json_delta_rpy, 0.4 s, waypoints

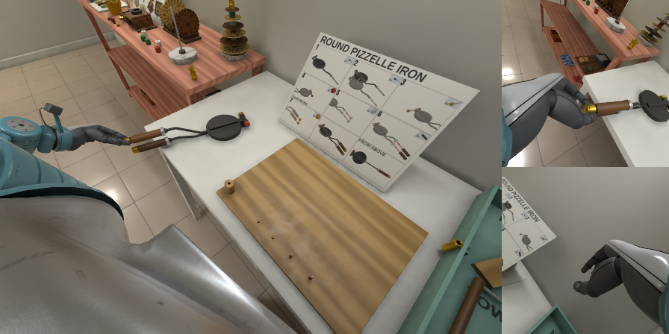R 625 -241 290, 49 11 -87, 84 19 50, 12, tips 15 28 124, 15 67 126, 6 44 74. L 260 625 66, 62 -58 -53, -42 -82 40, 7, tips 16 -32 124, 16 -62 126, 6 -45 63. Base. Head 38 52. Camera 140 46 523, 48 38 -79, 62 -79 0

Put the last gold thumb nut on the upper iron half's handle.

{"right": {"position": {"x": -0.5, "y": 0.1, "z": 0.4}, "thumb": {"thumb_x": -0.1, "thumb_y": -0.2, "thumb_z": 0.7}, "index": {"index_x": 0.6, "index_y": -0.3, "index_z": 0.0}, "middle": {"middle_x": -0.1, "middle_y": 0.4, "middle_z": -0.1}}, "left": {"position": {"x": -8.8, "y": 6.2, "z": 0.7}, "rotation": {"roll": -14.2, "pitch": 7.5, "yaw": -1.0}, "grip": 0.00, "thumb": {"thumb_x": 1.2, "thumb_y": -17.1, "thumb_z": -5.3}, "index": {"index_x": 2.4, "index_y": 16.5, "index_z": -5.5}, "middle": {"middle_x": 0.0, "middle_y": -0.1, "middle_z": 0.1}}, "base": {"forward": -0.1, "left": 0.0, "turn_left": 0.0}, "head": {"pan": 0.1, "tilt": 0.0}}
